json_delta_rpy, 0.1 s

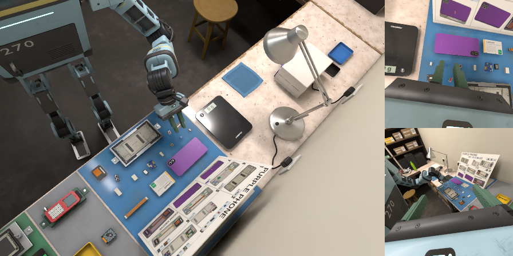R 376 -241 396, 29 92 -27, 95 -31 -2, 110. L 496 319 81, 62 8 -78, 13 -99 0, 23. Base. Camera 810 57 1027, -28 29 -91, 50 86 12

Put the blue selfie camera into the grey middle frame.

{"left": {"position": {"x": 1.2, "y": 0.2, "z": -6.4}, "rotation": {"roll": -0.2, "pitch": 0.9, "yaw": 1.1}}}
